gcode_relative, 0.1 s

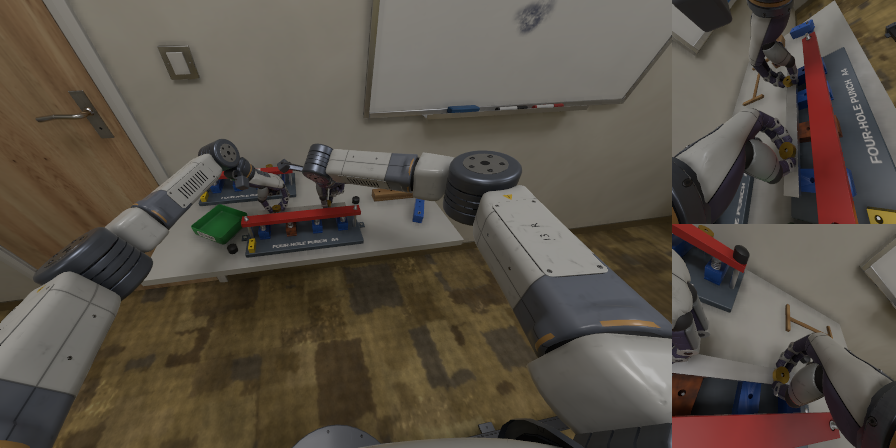R 715 -77 54, 0 0 -100, 94 -35 0, 19, tips 15 30 124, 23 64 124, 6 64 124, -10 40 61, -21 39 56. L 716 84 54, 0 1 -100, -40 92 1, 18, tips 15 -30 124, 24 -64 125, 6 -62 123, -10 -40 62, -21 -39 56. Base. Head -9 44. Camera 131 -13 516, 72 -12 -69, -16 -99 0

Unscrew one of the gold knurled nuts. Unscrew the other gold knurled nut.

T1 G91 G1 X0.0 Y0.0 Z0.0 A-0.1 B-0.2 C8.8 S4.3
T1 M100 (ring) 0.4 1.0 -1.7
T2 G91 G1 X0.0 Y0.2 Z-0.8 A-0.1 B0.2 C8.7 S3.6
T2 M100 (ring) 0.1 0.1 -1.6
T2 M100 (little) -0.5 -0.1 -1.6
